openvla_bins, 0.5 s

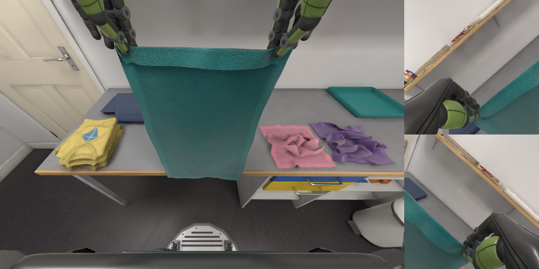R 125 -148 221, -5 44 90, -16 -89 42, 1, tips 15 35 124, 22 50 126, 5 51 126, -13 47 122, -27 49 110. L -128 -149 220, 6 43 90, -16 89 -42, 0, tips 15 -43 125, 22 -56 127, 1 -52 127, -13 -47 121, -28 -49 109. Base. Head 0 49. Camera 1345, 0 -66 -75

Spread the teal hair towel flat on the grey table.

128 149 170 115 130 126 0 128 128 128 128 128 128 128 128 128 128 128 128 128 128 128 129 150 170 116 126 130 0 128 128 128 128 128 128 128 128 128 128 128 128 128 128 128 128 128 128 128 128
